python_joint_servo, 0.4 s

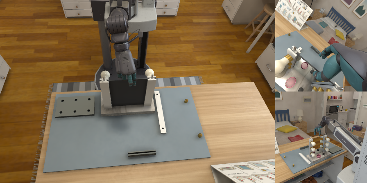R joints 3 107 86 12 -75 -12, 662 26 311, -6 7 -100, 98 19 -5, 56, tips 15 12 122, 24 83 123, 6 83 123, -9 31 78, -18 32 70. Torso joints 638. Base. Camera 1184 1 973, -56 7 -83, 5 100 5
arm.servo_j([0.047, 1.863, 0.086, 0.206, -1.313, -0.201])
arm.gripper.move(0.056)
arm.move_thumb(0.015, 0.012, 0.122)
arm.move_index(0.024, 0.083, 0.123)
arm.move_middle(0.006, 0.083, 0.123)
arm.move_ring(-0.009, 0.031, 0.078)
arm.move_little(-0.018, 0.032, 0.070)
torso.move(0.638)
base.move(0.000, 0.000, 0.000)

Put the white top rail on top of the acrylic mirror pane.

arm.servo_j([0.047, 1.862, 0.086, 0.206, -1.313, -0.202])
arm.gripper.move(0.090)
arm.move_thumb(0.015, -0.007, 0.123)
arm.move_index(0.022, 0.102, 0.120)
arm.move_middle(0.004, 0.101, 0.123)
arm.move_ring(-0.013, 0.071, 0.119)
arm.move_little(-0.024, 0.059, 0.100)
